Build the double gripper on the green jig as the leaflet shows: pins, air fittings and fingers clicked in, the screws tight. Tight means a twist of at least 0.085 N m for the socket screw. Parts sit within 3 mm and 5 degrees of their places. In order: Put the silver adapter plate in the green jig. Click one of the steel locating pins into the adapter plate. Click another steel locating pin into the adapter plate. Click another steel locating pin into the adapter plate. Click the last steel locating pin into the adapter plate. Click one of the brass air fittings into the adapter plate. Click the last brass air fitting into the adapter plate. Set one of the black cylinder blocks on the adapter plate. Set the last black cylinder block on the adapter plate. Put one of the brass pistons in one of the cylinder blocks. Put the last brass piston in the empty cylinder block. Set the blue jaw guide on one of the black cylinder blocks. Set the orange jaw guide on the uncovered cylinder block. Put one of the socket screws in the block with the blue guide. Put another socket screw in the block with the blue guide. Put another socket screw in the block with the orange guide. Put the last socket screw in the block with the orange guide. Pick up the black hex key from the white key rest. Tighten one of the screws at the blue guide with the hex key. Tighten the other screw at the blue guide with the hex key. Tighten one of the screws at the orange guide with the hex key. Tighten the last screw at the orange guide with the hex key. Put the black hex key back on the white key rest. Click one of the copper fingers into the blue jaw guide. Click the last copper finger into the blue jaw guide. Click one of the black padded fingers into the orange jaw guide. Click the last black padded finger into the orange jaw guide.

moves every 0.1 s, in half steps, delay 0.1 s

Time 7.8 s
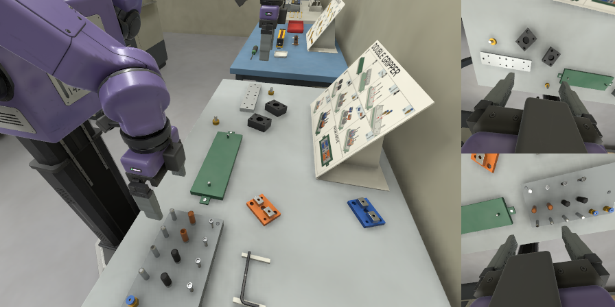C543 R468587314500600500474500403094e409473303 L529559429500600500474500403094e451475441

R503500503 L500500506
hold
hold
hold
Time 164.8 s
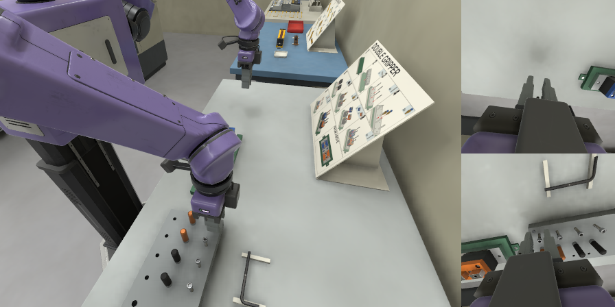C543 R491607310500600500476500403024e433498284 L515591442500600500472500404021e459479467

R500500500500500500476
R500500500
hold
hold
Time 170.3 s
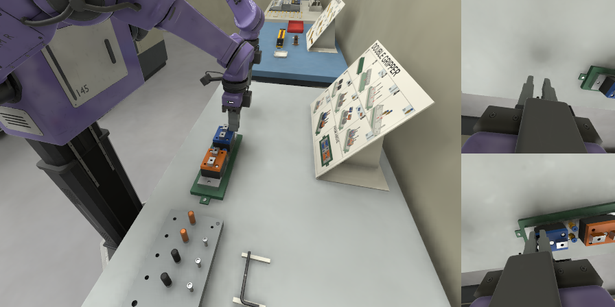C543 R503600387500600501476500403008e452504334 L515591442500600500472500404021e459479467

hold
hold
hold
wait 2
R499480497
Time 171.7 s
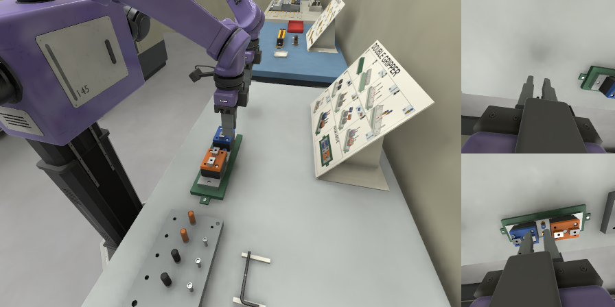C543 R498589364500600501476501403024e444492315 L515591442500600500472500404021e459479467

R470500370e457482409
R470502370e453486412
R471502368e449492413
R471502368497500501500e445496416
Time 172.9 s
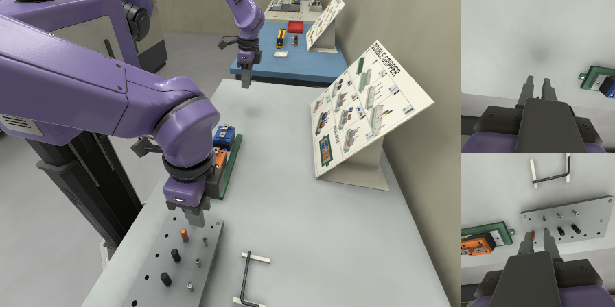C543 R485593304500600501476501403024e419492277 L515591441500600500472500404021e459479467

R498574484e528528494
R500564496e528524500
R498548499e523518501
R498528499e513510501
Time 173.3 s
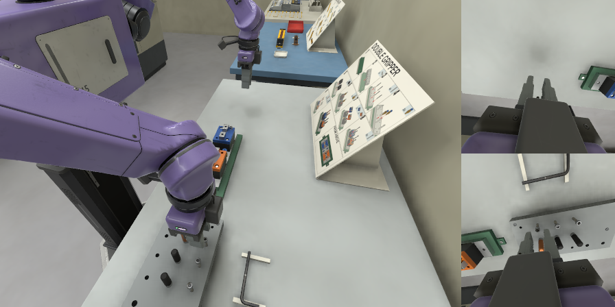C543 R484604301500600500476500403024e423497275 L515591442500600500472500404021e459479467

Re506504500
hold
R500500500500500500476
hold
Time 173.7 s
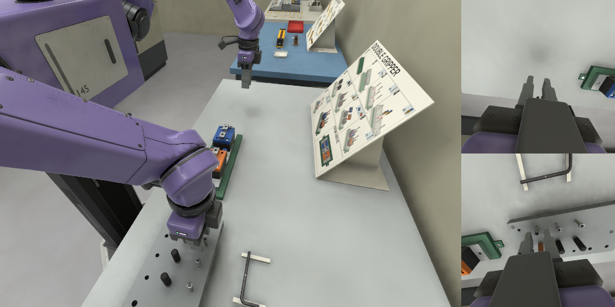C543 R484607301500600500476500403024e424499275 L515591442500600500472500404021e459479467

hold
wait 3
R500480500
R500458500
R500436500
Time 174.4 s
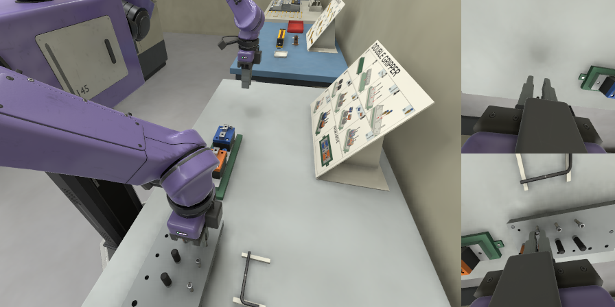C543 R484606301500600500476500403008e424498275 L515591442500600500472500404021e459479467

R499426502e464474499
R499420502e461474500
R499418502e463474500
R500418506e467472506
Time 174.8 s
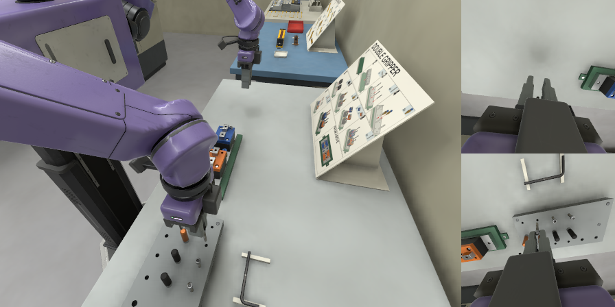C543 R484594301500600500476500403008e418494275 L515591442500600500472500404021e459479467

R501422518e476472512
R502436544e492472525
R501454572e509470536
R503474600e527472550
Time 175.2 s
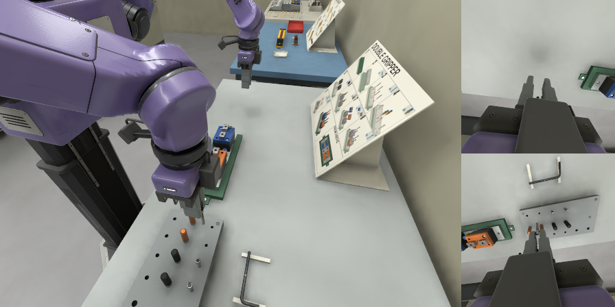C543 R484581304500600500476500403008e414489277 L515591441500600500472500404021e459479467

R504490620500500500500e541474559
R504498629e549478567
R505500633e551480572
R505500633e549484576
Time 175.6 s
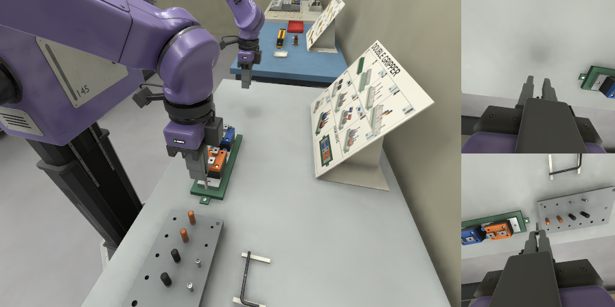C543 R485578323500600499476499403008e420484287 L515591442500600500472500404021e459479467

R504500635e548488579
R504500635e545494582
R504500635e544498584
R505500633e540502587
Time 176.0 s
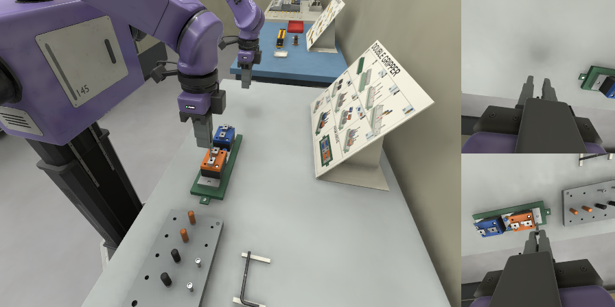C543 R485578345500600499476499403008e428482301 L515591442500600500472500404021e459479467

R504502631e539506587
R503510617
R504518598
R504534571
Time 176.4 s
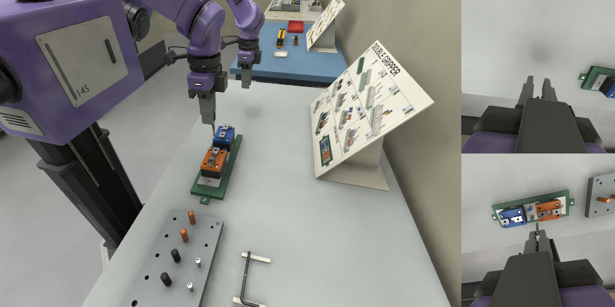C543 R486578367500600499476499403008e435482316 L515591442500600500472500404021e459479467

R502546544
R503548520
R501542507
R502526501
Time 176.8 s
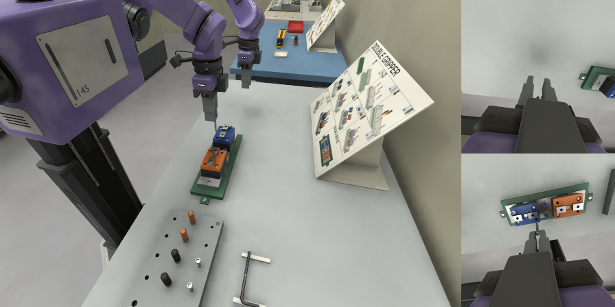C543 R486586377500600500476500403008e440486325 L515591442500600500472500404021e459479467

hold
hold
hold
hold
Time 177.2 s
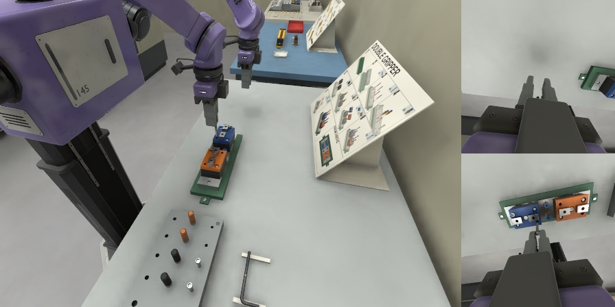C543 R487588377500600500476500403008e440487325 L515591442500600500472500404021e459479467

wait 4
R500506500498500499500
R499510502496500499500
R499514502
R499516502
R500524500e512514503
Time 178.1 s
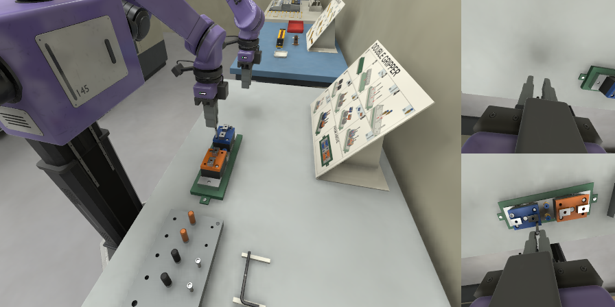C543 R487590377501600498476499403008e441487327 L515591442500600500472500404021e459479467

R500534500
R501542498
R500542500
R500536500
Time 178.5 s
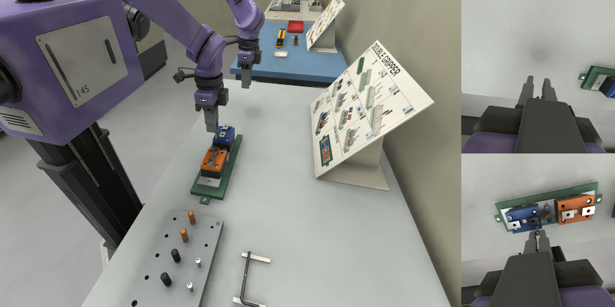C543 R487595377500600498476498403008e443489327 L515591442500600500472500404021e459479467

R500526500
R498516499
hold
hold
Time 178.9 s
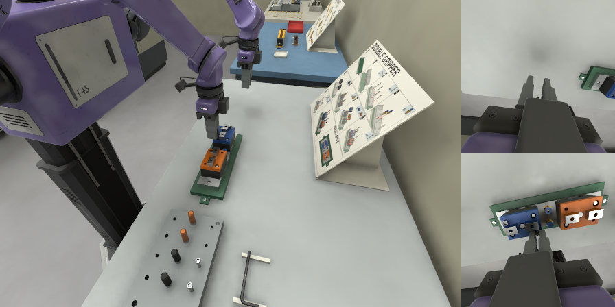C543 R487600377501600498476498403008e444491329 L515591442500600500472500404021e459479467

hold
R499502502500500500512
hold
hold
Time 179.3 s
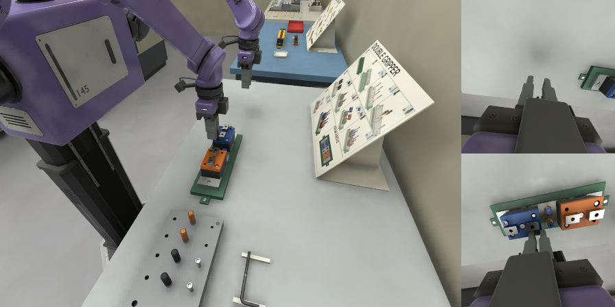C543 R487600377501600498476498403021e444491329 L515591442500600500472500404021e459479467

hold
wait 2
R499478497
R499458493
R500442474
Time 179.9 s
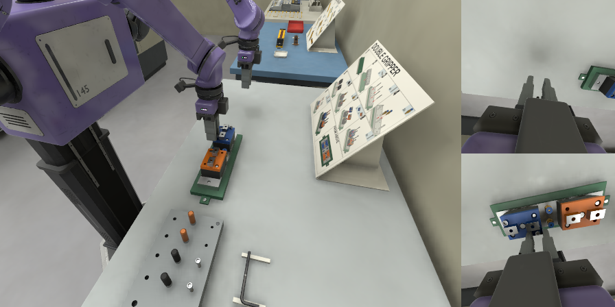C543 R487599377501600498476498403020e443490328 L515591442500600500472500404021e459479467

R499442450500500500504e474472447
R499458418
R500478392
R500492375
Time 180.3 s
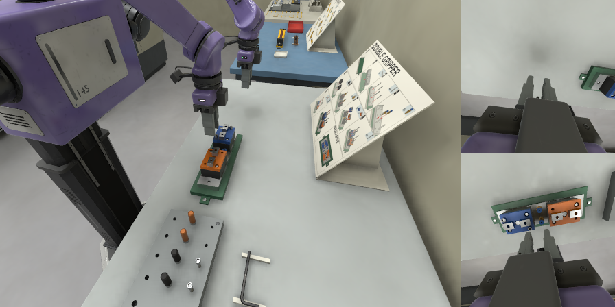C543 R487590368501600499476499403024e438485318 L515591442500600500472500404021e459479467

R499498368499500502500e470494408
R499500368
R498500366
R500500366
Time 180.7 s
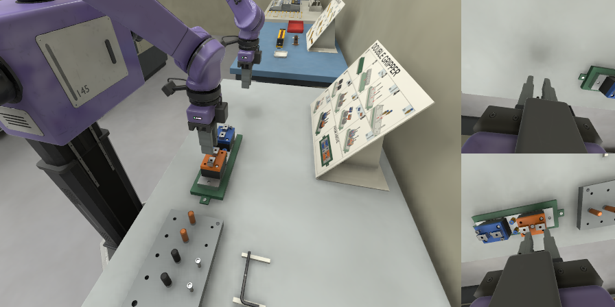C543 R487590349501600499476499403024e434484306 L515591442500600500472500404021e459479467

R498500366500500500500e457512414
R500500366e457518414
R498500366499500502500
R500500366499500502500
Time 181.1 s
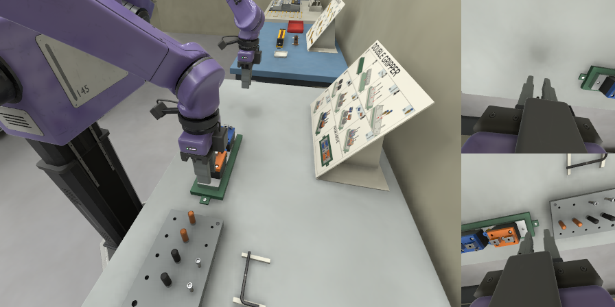C543 R486589326501600499476500403024e427486291 L515591442500600500472500404021e459479467

R499502368
R499504373e457528440
R500512382500500500500
R499532407
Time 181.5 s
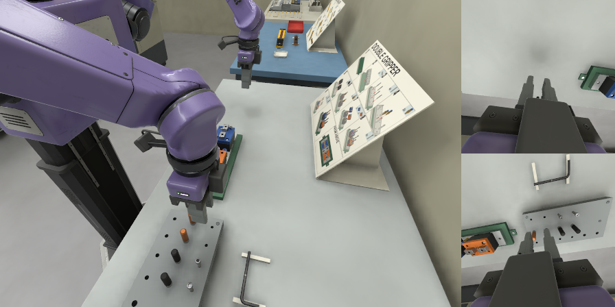C543 R486590304500600500476500403024e419490280 L515591442500600500472500404021e459479467

R500552435
R501568466
R501572486
R500562496e527528496
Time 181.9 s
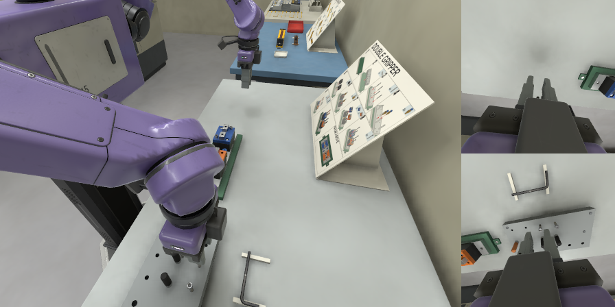C543 R486597291500600500476501403024e418496274 L515591441500600500472500404021e459479467

R499548497e519522495
R500528500
R500512500
hold
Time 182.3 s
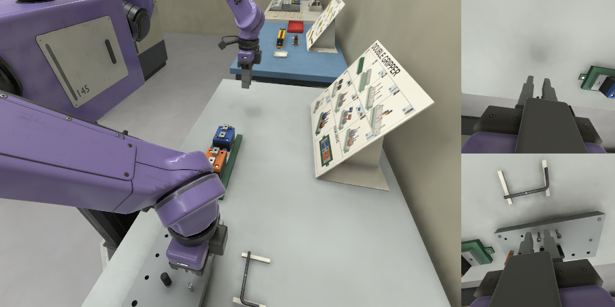C543 R486606290500600500476500403024e422499273 L515591442500600500472500404021e459479467

R499500502500500500476
hold
hold
hold
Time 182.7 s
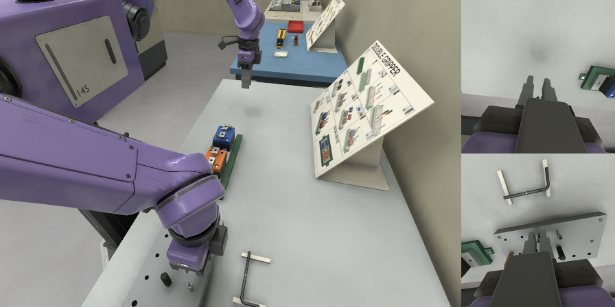C543 R486607290500600500476500403009e423500273 L515591442500600500472500404021e459479467

hold
hold
R500480500
R502460501
R508438507
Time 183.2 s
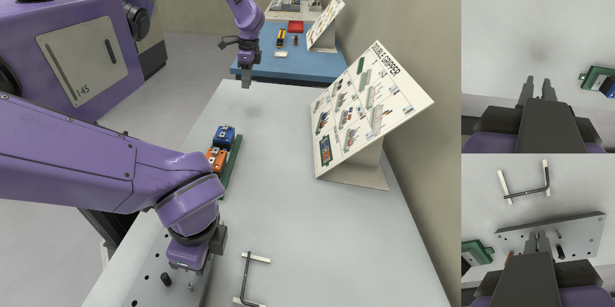C543 R486605290500600500476500403008e422499273 L515591442500600500472500404021e459479467

R517432517
R538438541e514480525
R556452564e540488540
R574464584e563496553
